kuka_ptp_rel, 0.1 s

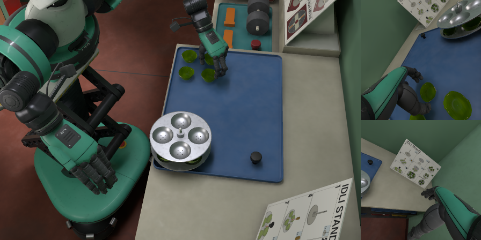R joints 30 98 17 113 93 -87 30, 447 -394 319, 0 0 -100, 99 -10 0, 96, tips 15 -12 123, 21 106 124, 4 106 125, -13 107 122, -28 104 102. L joints 99 82 -95 130 67 -51 31, 466 225 58, -1 -1 -100, -91 41 0, 64, tips 15 -7 124, 24 -86 125, 6 -86 125, -10 -40 66, -21 -39 60. Torso joints 182. Base. Camera 827 -714 1073, -28 54 -79, 90 44 -1

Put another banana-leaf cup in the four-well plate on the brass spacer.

R: PTP_REL {A1 0.05, A2 -0.08, A3 -0.02, A4 0.02, A5 -0.05, A6 -0.05, A7 0.00}
L: PTP_REL {A1 2.61, A2 -0.39, A3 -3.96, A4 0.07, A5 -1.31, A6 1.06, A7 1.19}
L: GRIP(64.5)
